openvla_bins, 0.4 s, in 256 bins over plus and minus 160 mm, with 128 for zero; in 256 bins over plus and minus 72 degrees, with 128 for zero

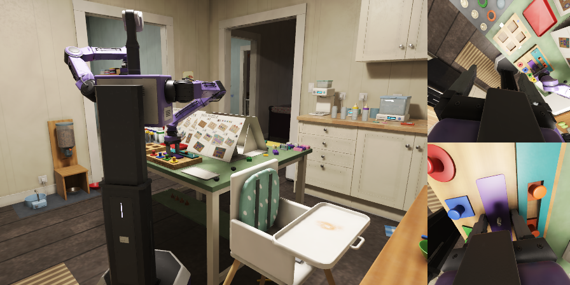R -256 75 1715, 0 97 23, 70 -16 69, 55. L -561 -371 1817, 0 97 23, 98 4 -18, 94. Base. Camera 504, 0 -97 -22

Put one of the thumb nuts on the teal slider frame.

134 88 121 128 131 129 149 128 128 128 128 128 128 255 128 128 128
